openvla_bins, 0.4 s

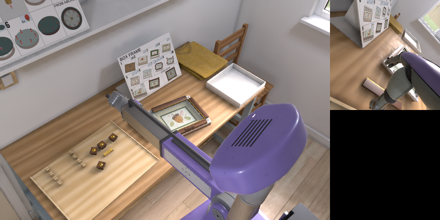R -182 21 1731, -6 68 73, 70 -50 52, 93, tips 15 -9 122, 23 103 119, 7 104 123, -9 32 78, -18 32 70. Base. Camera 1390, 6 -68 -73

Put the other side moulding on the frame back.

159 158 114 127 126 130 179 128 139 128 128 118 130 128 117 128 128 128 128 128 128 128 128 128 128
